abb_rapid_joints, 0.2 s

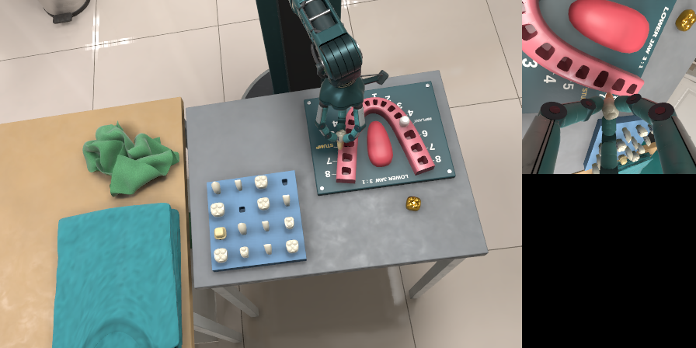R joints -20 -4 104 9 -113 29, 376 99 91, 43 -2 -90, 90 -12 43, 15, tips 0 -16 152, 14 8 152, -13 8 152. Torso joints 824. Base. Camera 868 64 1110, -36 -13 -92, -3 99 -12
MoveAbsJ [-19.9,-3.6,104.2,9.0,-112.7,29.2], vmax, fine, tool0;
g_MoveTo 15.5;
Set_thumb [0.0,-16.3,151.9];
Set_index [14.2,8.2,152.3];
Set_middle [-13.4,7.7,152.1];
Set_torso [824.0];
Set_base [0.0,0.0,0.0];

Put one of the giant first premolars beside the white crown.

MoveAbsJ [-21.5,-5.8,106.1,1.0,-113.2,2.9], vmax, fine, tool0;
g_MoveTo 0.6;
Set_thumb [0.0,-9.3,148.7];
Set_index [2.9,1.6,146.7];
Set_middle [-3.4,2.7,147.1];
